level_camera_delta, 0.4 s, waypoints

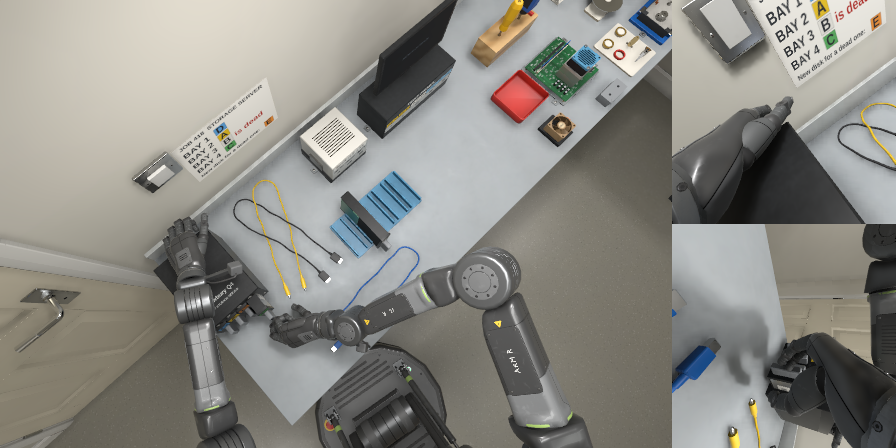R -121 1013 -3, -49 71 51, -72 0 -69, 40, tips 15 19 124, 23 74 125, 6 73 125, -10 40 66, -21 39 59. L -331 962 179, -3 94 33, 50 30 -81, 0, tips 65 -96 80, 23 -80 105, 5 -84 111, -13 -78 106, -32 -68 91. Base. Camera 1069, 0 97 23, 100 0 0

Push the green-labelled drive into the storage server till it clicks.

R475499529500501500501t500500499i500501500m499503502r500500499l500500500 L503499498500500500500t500500500i500500500m500501500r500501500l500501500 B500500500
